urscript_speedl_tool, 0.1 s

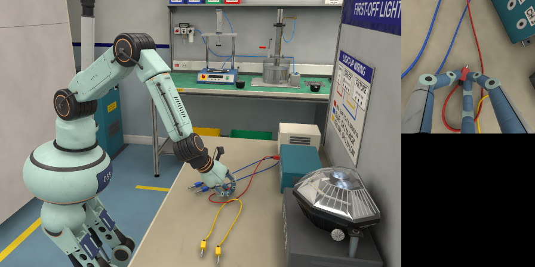R 101 593 1012, 55 78 31, 49 1 -87, 6, tips 0 -23 145, 7 1 147, -3 1 145. Base. Camera 608, 0 35 94, 100 0 0

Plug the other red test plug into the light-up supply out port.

speedl(in_tool([0.081, -0.024, -0.057, -0.12, 0.01, 0.01]), a=5)
rq_move(222)
set_thumb([0.000, 0.000, 0.000])
set_index([0.000, 0.000, 0.000])
set_middle([0.000, 0.000, 0.000])
set_base([0.000, 0.000, 0.00])
